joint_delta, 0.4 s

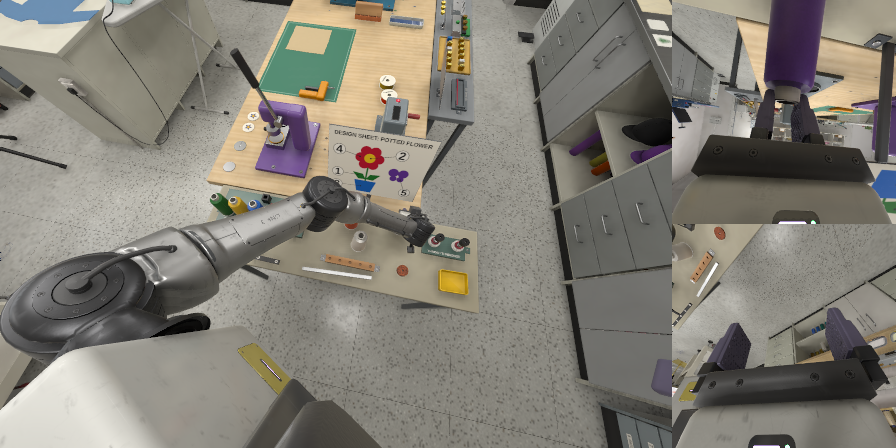R joints 132 71 -113 123 -69 98 -129, 384 -347 603, 0 0 -100, 0 -100 0, 94. L joints 59 1 -103 50 26 -66 107, 632 39 133, 58 30 -75, -46 89 0, 23. Torso joints 669. Base. Head 39 69. Camera 203 35 894, 28 23 -93, 63 -77 0

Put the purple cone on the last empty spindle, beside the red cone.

L547581495726506373554496 B500500500
